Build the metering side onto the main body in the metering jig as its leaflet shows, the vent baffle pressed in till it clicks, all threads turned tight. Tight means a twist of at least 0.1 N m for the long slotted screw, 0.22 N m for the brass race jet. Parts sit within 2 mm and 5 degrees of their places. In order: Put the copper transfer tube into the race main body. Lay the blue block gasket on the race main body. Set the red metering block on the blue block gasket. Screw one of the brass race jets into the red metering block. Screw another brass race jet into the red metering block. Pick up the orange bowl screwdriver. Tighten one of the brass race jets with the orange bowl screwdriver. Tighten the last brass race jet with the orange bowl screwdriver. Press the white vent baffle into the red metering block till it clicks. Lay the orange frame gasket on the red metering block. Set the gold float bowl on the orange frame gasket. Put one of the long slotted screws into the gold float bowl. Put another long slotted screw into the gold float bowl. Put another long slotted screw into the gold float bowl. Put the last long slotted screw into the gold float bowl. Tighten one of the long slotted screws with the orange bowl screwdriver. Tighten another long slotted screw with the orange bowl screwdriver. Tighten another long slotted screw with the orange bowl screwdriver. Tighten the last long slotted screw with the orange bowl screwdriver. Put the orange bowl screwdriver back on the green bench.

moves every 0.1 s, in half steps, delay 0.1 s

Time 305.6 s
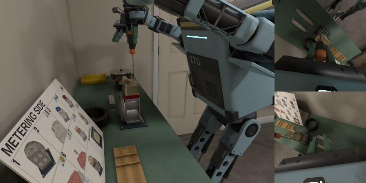C520 R469518501454576455430500572020e535498588 L493519454500600500579500439029e526479386

L500498502500382498500e512474505
L500500502500382500500
L500500500500380500500
L500502502502380500500e516472505
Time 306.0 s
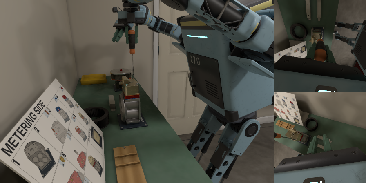C520 R469518501454576455430500572020e535497588 L493519455500600500597500523029e529474387

L500498502502382500500
L500498500500380498500
L500498500500380498500e519470511
L500500502500380500500
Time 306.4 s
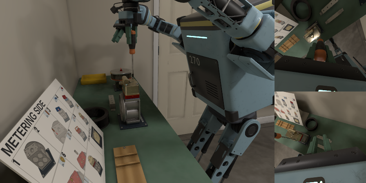C520 R469518501454576455430500572020e535498588 L493519455500600500542499591029e533467389

L500498502500390500500
L500500500500432500500
L498502500500476500500
L500504500500496498500
